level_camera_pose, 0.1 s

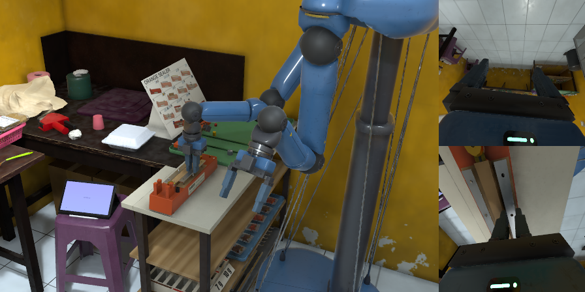R -84 837 1482, 0 100 0, 91 0 -42, 18. L 66 654 994, -35 83 -44, 78 0 -62, 94. Base. Camera 932, 1 45 89, 100 -2 0
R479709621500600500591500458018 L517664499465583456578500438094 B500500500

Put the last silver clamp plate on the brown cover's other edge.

R479710621500600499591500458012 L517663499
